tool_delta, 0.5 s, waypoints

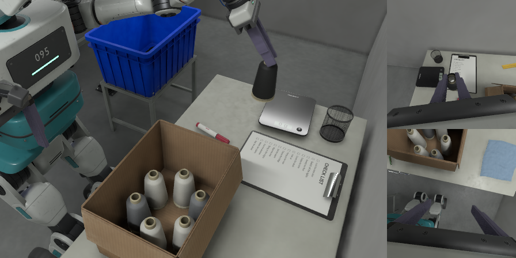R -358 524 441, 0 100 0, -41 0 -91, 128. L 203 463 751, 54 83 -14, -24 0 -97, 24. Camera 795, 0 69 72, 100 0 0

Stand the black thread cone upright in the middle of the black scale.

R500500500 L531340609515501478494
